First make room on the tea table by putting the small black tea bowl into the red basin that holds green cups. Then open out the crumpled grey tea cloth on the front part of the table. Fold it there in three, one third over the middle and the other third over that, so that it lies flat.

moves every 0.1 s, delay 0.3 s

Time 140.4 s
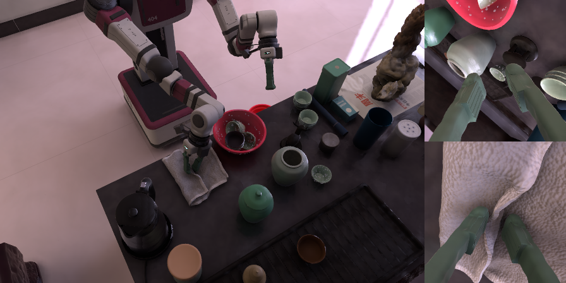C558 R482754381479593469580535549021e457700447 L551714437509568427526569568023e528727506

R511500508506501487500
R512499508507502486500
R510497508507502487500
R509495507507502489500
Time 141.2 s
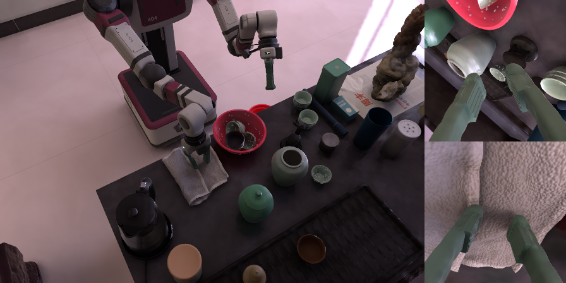C558 R490752387512598486588496548028e451707445 L551714437509568427526569568023e528727506

R500497501501501499500
hold
hold
R500502500499500501500
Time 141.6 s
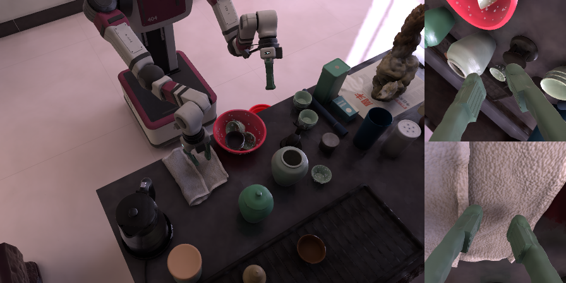C558 R491749388517598490589490544028e450707444 L551714437509568427526569568023e528727506

R501505499497499502500
R502509499496498503500
R502512499495498504500
R502513499495498504500
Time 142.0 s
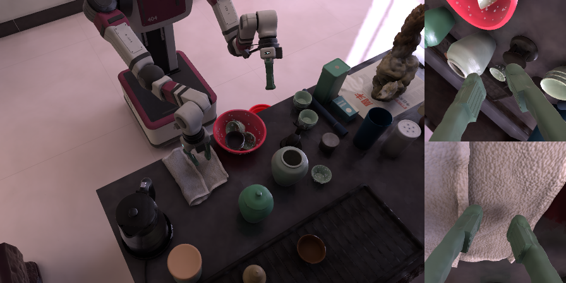C558 R491750388516598489589491545028e450707444 L551714437509568427526569568023e528727506

R501512499496498503500
R501508499
R500505499
hold
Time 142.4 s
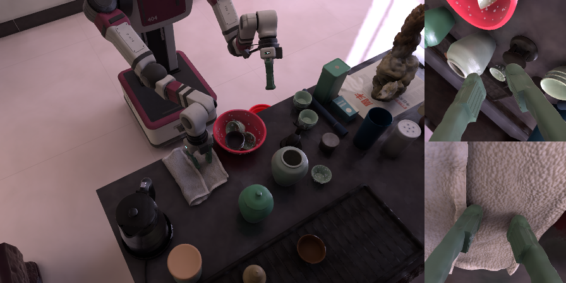C558 R492755388511598483588499548028e452708447 L551714437509568427526569568023e528727506

hold
R500502500
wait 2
R498502498
R497502496
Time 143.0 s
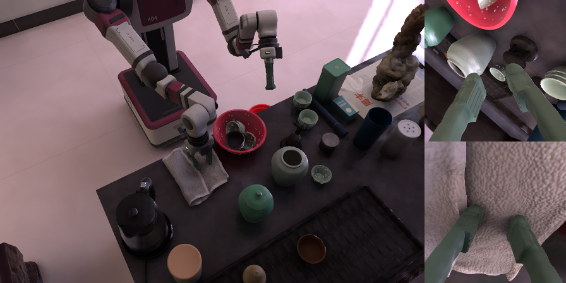C558 R492757387510598482587500549028e452708447 L551714437509568427526569568023e528727506

R495502492499500500500
R493501489
R491501487499500500500
R491502486
R491501487499500499500
